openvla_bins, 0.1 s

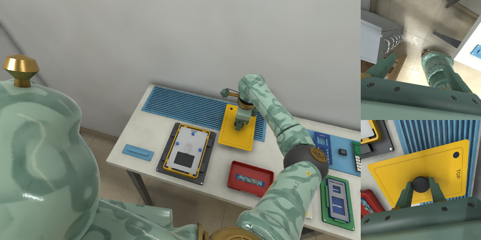R 236 13 850, 2 59 81, 30 -77 56, 36. L -430 50 735, 1 59 81, 99 11 -9, 110. Base. Camera 751, -1 -58 -81

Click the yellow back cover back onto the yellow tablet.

112 134 123 128 128 128 62 128 128 128 128 128 128 255 128 128 128
